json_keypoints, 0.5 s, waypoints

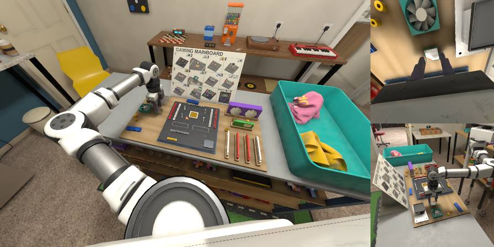R 790 89 871, 0 -1 -100, 94 -35 0, 37. Base. Camera 246 -9 1369, 63 -7 -77, -11 -99 0
{"arm": {"points": [790.5, 89.5, 991.5, 763.6, 98.6, 871.4, 817.1, 78.7, 871.5]}, "base": [0.0, 0.0, 0.000]}

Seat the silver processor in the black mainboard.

{"arm": {"points": [790.5, 90.1, 974.0, 766.8, 97.8, 854.0, 813.8, 80.6, 854.0]}, "base": [-0.3, -0.1, 0.000]}
